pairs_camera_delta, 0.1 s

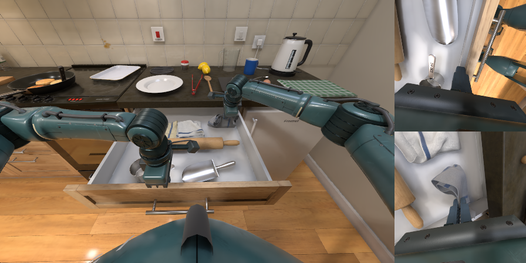R 139 -77 648, 0 39 92, 1 -92 39, 4. L -92 146 394, 0 73 69, 0 69 -73, 0. Base. Head 0 41. Camera 471, 0 -75 -66

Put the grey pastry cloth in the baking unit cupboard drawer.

R: position x=+0 y=+6 z=-6 rotation rx=-0.2 ry=-0.1 rz=+0.0 grip=-4 | L: position x=+0 y=+1 z=-1 rotation rx=-0.2 ry=+0.0 rz=+0.1 | base forward=+0 left=+0 turn_left=+0.0 | head pan=+0.1 tilt=+0.0
